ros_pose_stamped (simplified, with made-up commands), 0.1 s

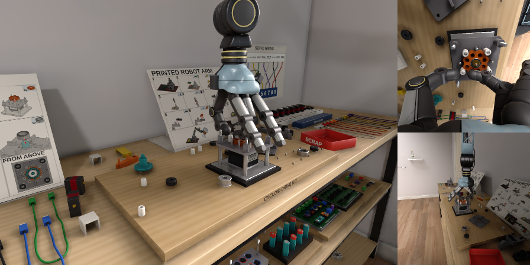R 518 331 109, 0 0 -100, -100 0 0, 16, tips 0 -21 158, 30 124 157, 0 19 160, -30 123 158. Camera 73 726 293, 80 -53 -29, -55 -83 -1
pose: {position: {x: 0.5180, y: 0.3313, z: 0.1094}, orientation: {x: -0.706, y: 0.708, z: 0.001, w: 0.000}}
gripper: {position: 0.0164}
thumb: {thumb_x: 0.0000, thumb_y: -0.0211, thumb_z: 0.1581}
index: {index_x: 0.0303, index_y: 0.1239, index_z: 0.1575}
middle: {middle_x: 0.0000, middle_y: 0.0186, middle_z: 0.1598}
ring: {ring_x: -0.0303, ring_y: 0.1234, ring_z: 0.1582}

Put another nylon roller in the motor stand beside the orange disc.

pose: {position: {x: 0.5181, y: 0.3316, z: 0.1102}, orientation: {x: -0.706, y: 0.708, z: 0.001, w: 0.000}}
gripper: {position: 0.0177}
thumb: {thumb_x: 0.0000, thumb_y: -0.0221, thumb_z: 0.1581}
index: {index_x: 0.0303, index_y: 0.1243, index_z: 0.1571}
middle: {middle_x: 0.0000, middle_y: 0.0188, middle_z: 0.1597}
ring: {ring_x: -0.0303, ring_y: 0.1244, ring_z: 0.1572}
